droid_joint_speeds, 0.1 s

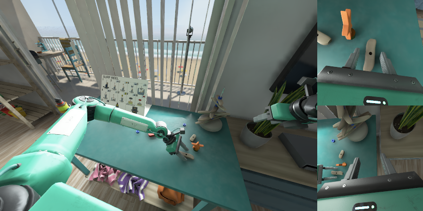R joints 137 64 -123 125 -95 66 54, 574 -293 293, 53 8 -84, 14 -99 0, 52. L joints 82 35 -108 110 -83 28 -30, 500 -24 19, -5 -72 -70, -100 7 1, 52. Torso joints 554. Base. Head 17 36. Camera 165 25 600, 76 24 -61, 29 -96 -1

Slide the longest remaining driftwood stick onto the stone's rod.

[0.00, 0.00, 0.00, 0.00, 0.00, 0.00, 0.00, 0.53, -0.01, -0.01, -0.01, 0.00, -0.05, -0.03, 0.00, 0.89, 0.000, 0.000, 0.000, 0.00, 0.00, 0.00]
